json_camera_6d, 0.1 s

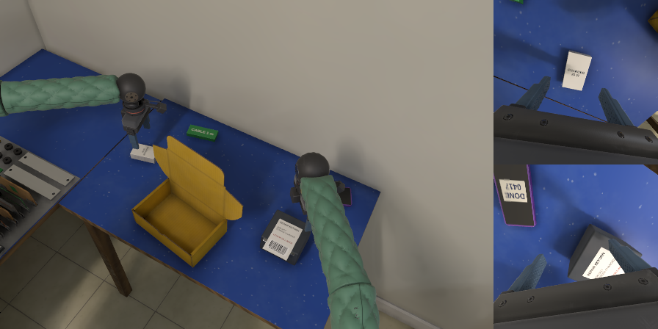R 168 137 1240, 0 60 80, 18 78 -59, 108. L -355 -98 1398, -5 62 78, -24 75 -61, 85. Base. Camera 1154, 5 -62 -78
{"right": {"position": [0.168, 0.137, 1.240], "rotation": [0.983, -0.143, 0.113, 0.182, 0.785, -0.592], "gripper": 0.108}, "left": {"position": [-0.355, -0.098, 1.398], "rotation": [0.969, 0.219, -0.113, -0.242, 0.753, -0.612], "gripper": 0.085}, "base": [0.000, 0.000, 0.000]}

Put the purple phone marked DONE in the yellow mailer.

{"right": {"position": [0.202, 0.106, 1.270], "rotation": [0.997, -0.054, 0.059, 0.079, 0.792, -0.606], "gripper": 0.108}, "left": {"position": [-0.354, -0.098, 1.399], "rotation": [0.969, 0.218, -0.112, -0.240, 0.753, -0.613], "gripper": 0.084}, "base": [0.000, 0.000, 0.000]}
